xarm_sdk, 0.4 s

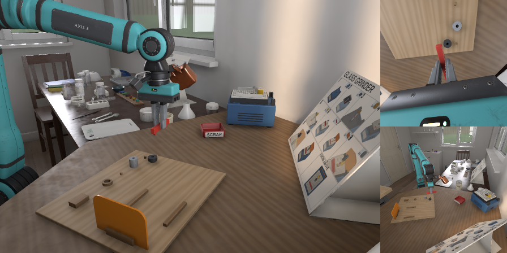R 629 20 127, 0 -1 -100, -99 17 0, 11. Base. Camera 884 -707 414, -21 91 -36, 98 22 0
arm.set_servo_cartesian([629.0, 19.6, 126.7, -179.9, -0.6, -99.8])
arm.set_gripper_position(85)
base.move(0.0, 0.0, 0.0)

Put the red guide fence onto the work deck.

arm.set_servo_cartesian([684.1, 133.9, 143.3, -180.1, -0.3, -96.9])
arm.set_gripper_position(0)
base.move(0.1, -0.1, 0.0)
